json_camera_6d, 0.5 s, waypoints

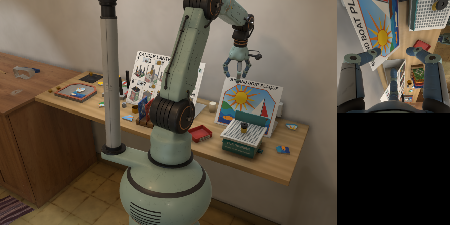R 313 -166 1434, 1 86 51, -91 22 -36, 65, tips 0 -40 147, 35 20 147, -35 20 147. Base. Camera 848, -2 -86 -51
{"arm": {"position": [0.313, -0.166, 1.434], "rotation": [0.424, 0.461, -0.780, -0.906, 0.221, -0.361], "gripper": 0.065, "thumb": [0.000, -0.040, 0.147], "index": [0.035, 0.020, 0.147], "middle": [-0.035, 0.020, 0.147]}, "base": [0.000, 0.000, 0.000]}

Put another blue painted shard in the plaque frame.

{"arm": {"position": [0.507, -0.141, 1.418], "rotation": [0.267, 0.493, -0.828, -0.964, 0.150, -0.221], "gripper": 0.065, "thumb": [0.000, -0.040, 0.147], "index": [0.035, 0.020, 0.147], "middle": [-0.035, 0.021, 0.147]}, "base": [0.000, 0.000, 0.000]}
